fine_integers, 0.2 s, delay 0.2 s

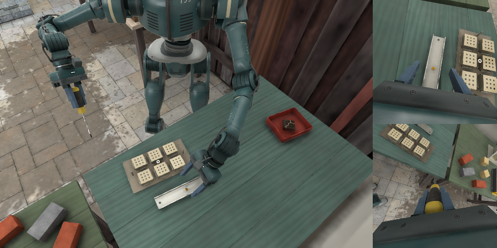R 448 -293 209, 55 26 -79, 82 -33 46, 27. L 652 116 55, 32 -53 -79, -86 -51 0, 74. Base. Camera 964 131 837, -59 -5 -81, -8 100 0
44819,-29343,20916,22644,17374,9528,2742,65211,11578,5493,23478,-13304,8158,7425,0,0,0

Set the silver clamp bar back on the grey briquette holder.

44811,-29335,20934,22641,17372,9537,0,65405,11216,4726,23474,-13291,8153,7425,4,2,0
